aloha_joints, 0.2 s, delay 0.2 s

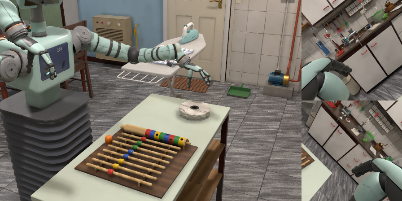R joints 8 117 27 103 136 -92 53, 404 -390 1311, 0 1 -100, 100 0 0, 81, tips 13 -10 103, 18 89 104, 3 90 105. L joints 47 49 -21 81 64 -63 45, 660 310 1049, 30 -19 -94, -95 -4 -30, 81, tips 13 10 103, 18 -89 104, 3 -90 105. Torso joints 305. Base. Camera 1142 -1078 1657, -42 80 -42, 89 46 -2
[0.821, 0.861, -0.370, 1.419, 1.111, -1.106, 0.787, 1.00, 0.013, 0.010, 0.103, 0.018, -0.089, 0.104, 0.003, -0.090, 0.105, 0.135, 2.042, 0.470, 1.790, 2.379, -1.599, 0.934, 1.00, 0.013, -0.010, 0.103, 0.018, 0.089, 0.104, 0.003, 0.090, 0.105, 0.305, 0.000, 0.000, 0.000]

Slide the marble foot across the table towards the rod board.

[0.549, 0.848, -0.158, 1.361, 0.899, -0.995, 0.593, 1.00, 0.013, 0.010, 0.103, 0.018, -0.089, 0.104, 0.003, -0.090, 0.105, 0.128, 2.044, 0.468, 1.791, 2.375, -1.591, 0.930, 1.00, 0.013, -0.010, 0.103, 0.018, 0.089, 0.104, 0.003, 0.090, 0.105, 0.306, 0.000, 0.000, 0.000]
